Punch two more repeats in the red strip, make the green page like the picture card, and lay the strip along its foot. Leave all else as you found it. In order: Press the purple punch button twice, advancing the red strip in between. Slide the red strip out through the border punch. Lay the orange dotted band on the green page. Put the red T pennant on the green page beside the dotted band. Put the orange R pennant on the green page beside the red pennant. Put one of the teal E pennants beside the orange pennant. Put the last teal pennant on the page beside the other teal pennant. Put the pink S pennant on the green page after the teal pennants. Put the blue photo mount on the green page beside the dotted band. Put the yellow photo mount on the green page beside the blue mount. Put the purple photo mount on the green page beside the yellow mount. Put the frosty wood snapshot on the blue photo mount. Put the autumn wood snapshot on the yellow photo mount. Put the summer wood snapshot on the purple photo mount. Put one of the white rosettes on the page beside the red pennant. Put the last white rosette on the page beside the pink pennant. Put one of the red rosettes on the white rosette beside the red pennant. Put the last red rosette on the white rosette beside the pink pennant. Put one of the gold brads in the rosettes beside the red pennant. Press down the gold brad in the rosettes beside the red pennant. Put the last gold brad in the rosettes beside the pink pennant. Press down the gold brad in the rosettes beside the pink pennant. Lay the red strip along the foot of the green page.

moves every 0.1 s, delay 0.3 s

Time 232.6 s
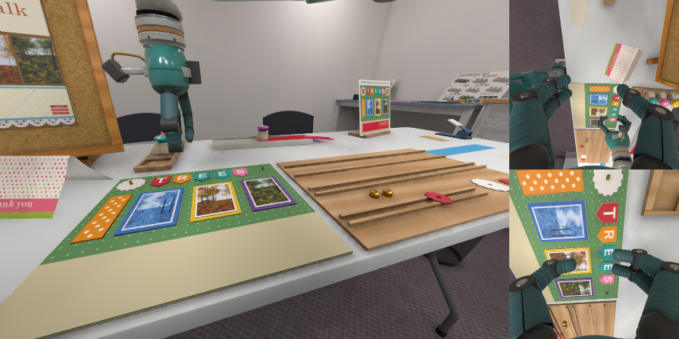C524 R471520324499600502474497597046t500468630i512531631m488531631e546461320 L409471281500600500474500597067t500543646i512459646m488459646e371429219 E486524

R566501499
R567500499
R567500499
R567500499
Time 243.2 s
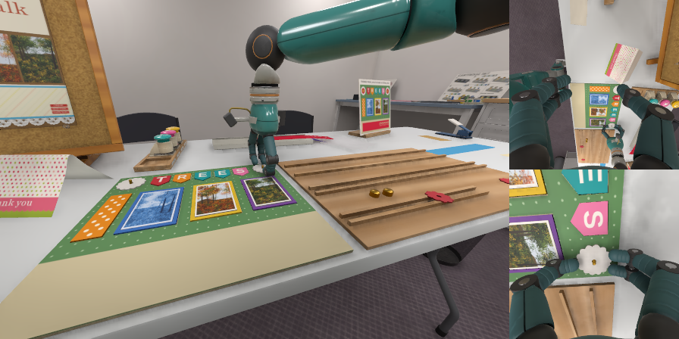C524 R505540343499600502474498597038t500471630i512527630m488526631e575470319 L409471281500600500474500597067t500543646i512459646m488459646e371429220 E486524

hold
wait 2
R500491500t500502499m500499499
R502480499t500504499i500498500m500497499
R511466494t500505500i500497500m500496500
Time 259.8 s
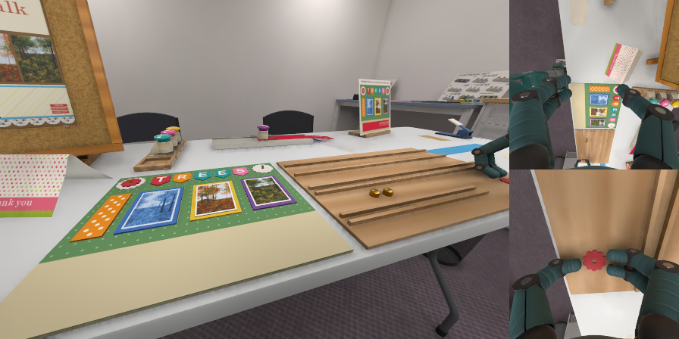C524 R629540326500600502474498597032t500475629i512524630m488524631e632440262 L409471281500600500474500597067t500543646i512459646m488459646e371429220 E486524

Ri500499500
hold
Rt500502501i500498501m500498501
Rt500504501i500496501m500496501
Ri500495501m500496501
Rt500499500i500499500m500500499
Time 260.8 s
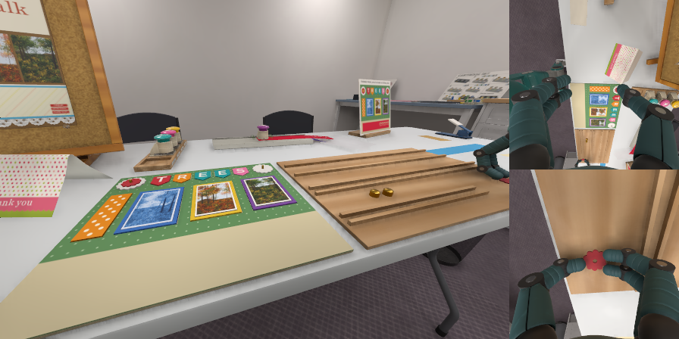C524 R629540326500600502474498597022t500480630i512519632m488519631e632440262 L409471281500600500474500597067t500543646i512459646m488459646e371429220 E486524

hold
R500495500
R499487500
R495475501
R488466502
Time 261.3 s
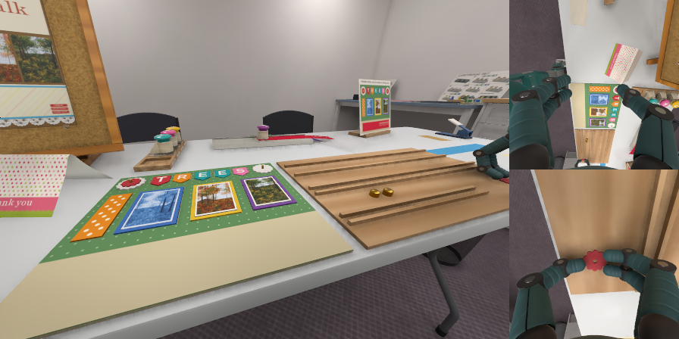C524 R629540326500600502474498597022t500480629i512520631m488519631e632441262 L409471281500600500474500597067t500543646i512459646m488459646e371429220 E486524

R471464505
R455468507
R444478508
R438489508
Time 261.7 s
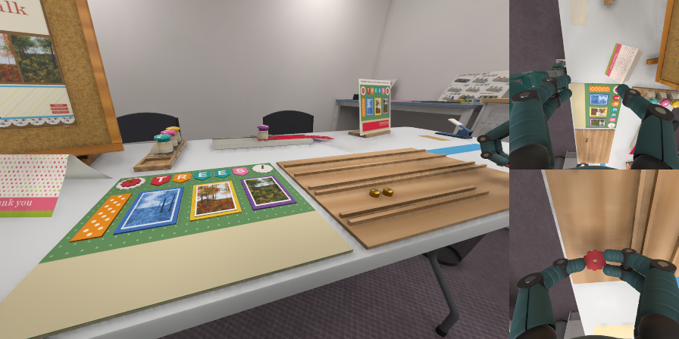C524 R627530326500600502474498597022t500480630i512520631m488519631e632438258 L409471281500600500474500597067t500543646i512459646m488459646e371429220 E486524

R436497509
R435499510
R435500510
R434501509499499501500
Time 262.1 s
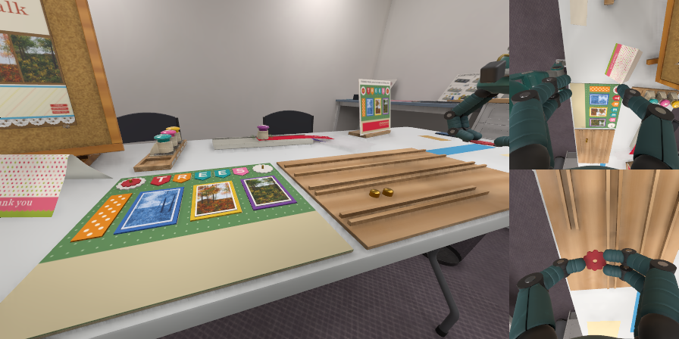C524 R604520329500600502475498597022t500480630i512520631m488519631e631439262 L409471281500600500474500597067t500543646i512459646m488459646e371429220 E486524

R435501509e478518546
R434500509500500500500e472518548
R434499510e467518547
R436501509e462518545
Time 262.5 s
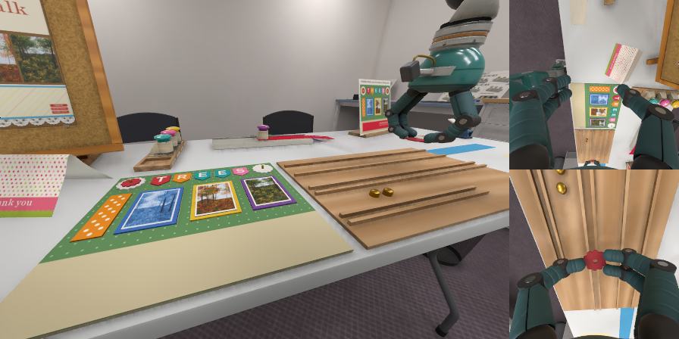C524 R576520333500600502474498597022t500480630i512520631m488519631e627447279 L409471281500600500474500597067t500543646i512459646m488459646e371429220 E486524

R436501509e455515543
R435501509
R435503509
R437507509
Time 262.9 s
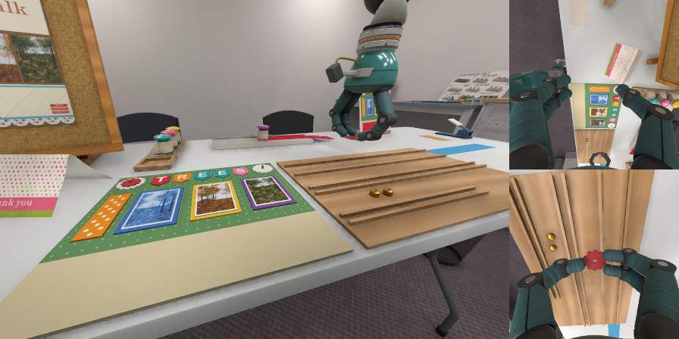C524 R548520337500600502474498597022t500480630i512520631m488519631e612454299 L409471281500600500474500597067t500543646i512459646m488459646e371429220 E486524

R444516508
R453524507
R470526504e470513509
R484524502
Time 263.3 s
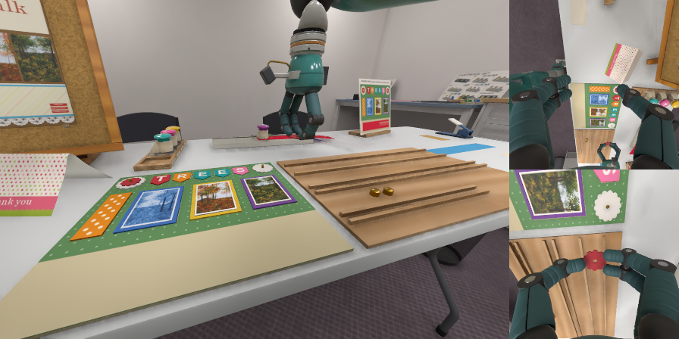C524 R520521341500600501474499597022t500480630i512520631m488519631e590460314 L409470281500600500474500597067t500543646i512459646m488459646e371429220 E486524

R494519501
R499514500
R500508500
R500506500
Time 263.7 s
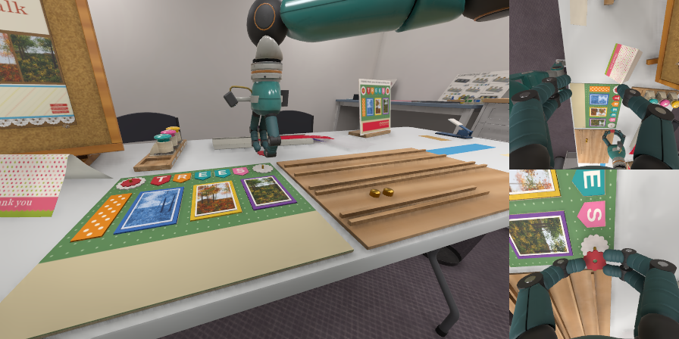C524 R505531343500600502474498597022t500480630i512520631m488519631e576467319 L409471281500600500474500597067t500543646i512459646m488459646e371429220 E486524

hold
hold
hold
hold
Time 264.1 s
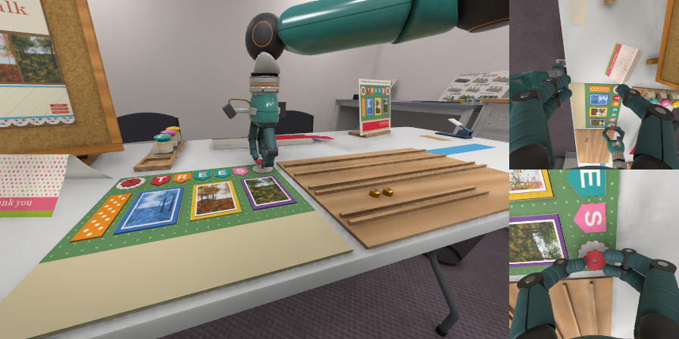C524 R505536343500600502474498597022t500480630i512520631m488519631e576469319 L409471281500600500474500597067t500543646i512459646m488459646e371429220 E486524

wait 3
R500501499
R500502499
R500504499
R500505499
R500506500
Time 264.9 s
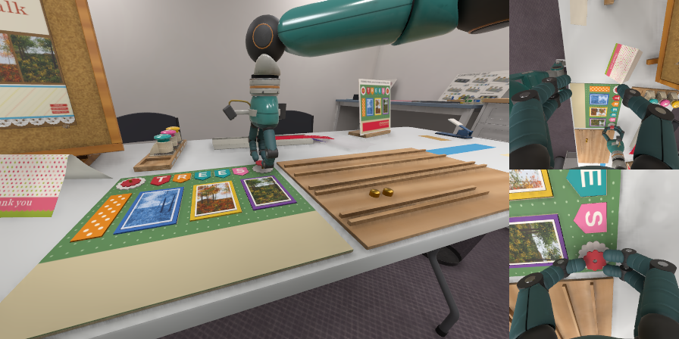C524 R505537342499600502474498597022t500480630i512520631m488519631e576469319 L409471281500600500474500597067t500543646i512459646m488459646e371429220 E486524

R500505500
R500503500
hold
hold
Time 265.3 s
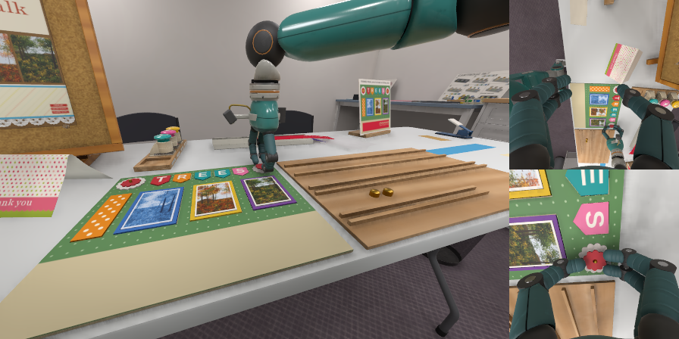C524 R505539342499600502474498597022t500480630i512520631m488519631e576470319 L409471281500600500474500597067t500543646i512459646m488459646e371429220 E486524

Rt500502499i500498499m500499499
Rt500501500i500499500m500499500
Rt500499500i500501500m500501500
Rt500497500i500503500m500503500
hold
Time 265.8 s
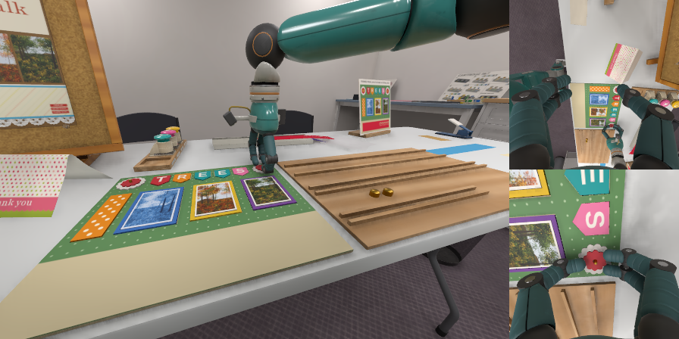C524 R505539342499600502474498597022t500480630i512520631m488519631e576471319 L409471281500600500474500597067t500543646i512459646m488459646e371429220 E486524

hold
hold
hold
hold
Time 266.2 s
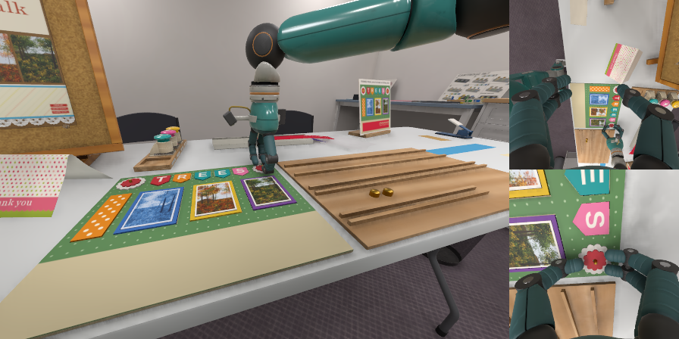C524 R505539342499600502474498597028t500477630i512522631m488522631e576471319 L409471281500600500474500597067t500543646i512459646m488459646e371429220 E486524

hold
R501492500t500502500i500499500m500499500
R502483499500498500500t500504499i500498499m500498499
R510470494500494500500t500502500i500497500m500497500
R520463488500490500500t500501499i500498499m500499499
R534466480500488500500t500502499i500498499m500498499e536476488
R545477472499487500500
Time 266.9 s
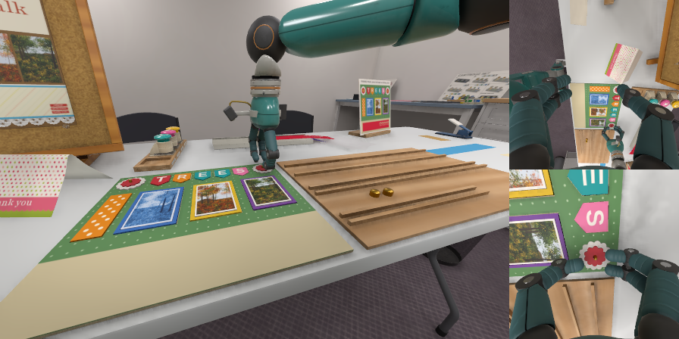C524 R505536342499600502473498596026t500479630i512522631m488522631e576469319 L409471281500600500474500597067t500543646i512459646m488459646e371429220 E486524

R552487468499486500500
R554496467499486500500t500499500
R553504467499486499500t500498501i500500501m500500501
R551510468499486499500
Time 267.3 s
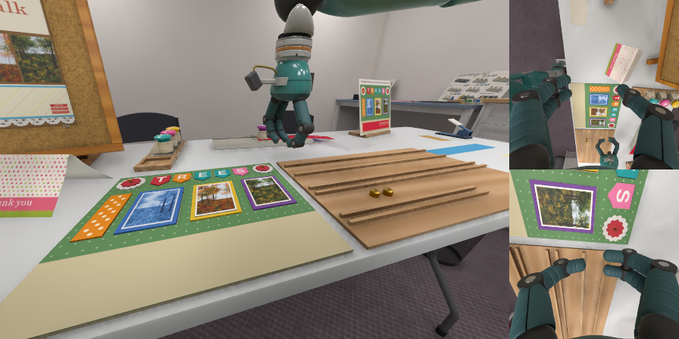C524 R518522334499600502457497590021t500481629i512519630m488519630e591460314 L409471281500600500474500597067t500543646i512459646m488459646e371429220 E486524

R545518472499487500500
R535525479499489500500
R521526487499492500500
R509521494499495500500
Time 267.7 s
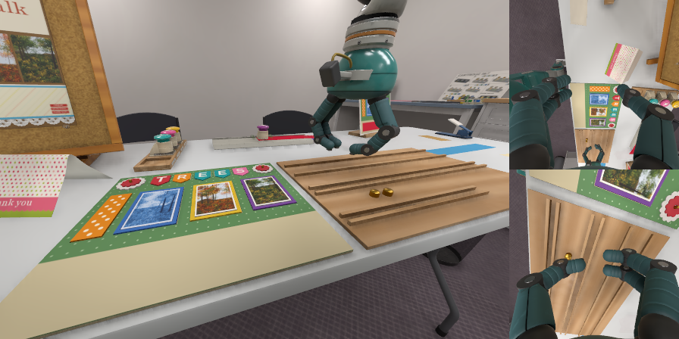C524 R541523320499600502439498579022t500480629i512519630m488519630e613455299 L409471281500600500474500597067t500543646i512459646m488459646e371429220 E486524

R503514498
R501509500
R500505501
R500504500
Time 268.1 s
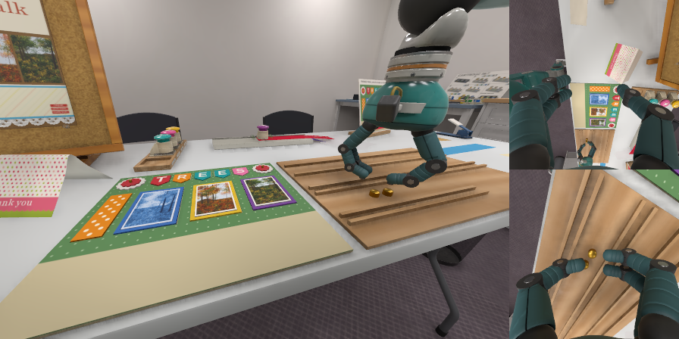C524 R552533314499600501430498571023t500480629i512519631m488519631e621455290 L409471281500600500474500597067t500543646i512459646m488459646e371429220 E486524

hold
hold
hold
hold
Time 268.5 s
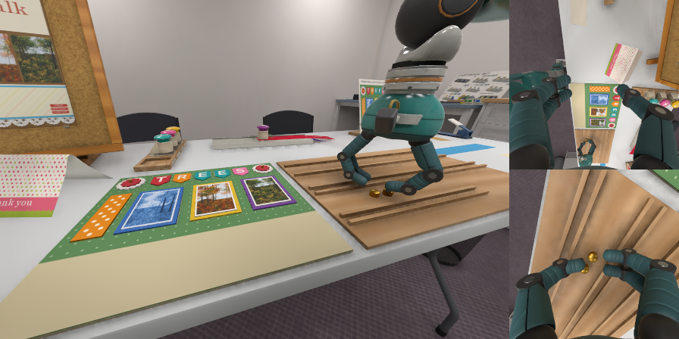C524 R552536314499600501429499571023t500480629i512519631m488519631e620456291 L409471281500600500474500597067t500543646i512459646m488459646e371429220 E486524

hold
R500501500
R501503500
R502505500
R502506500
R501506500
R500506500
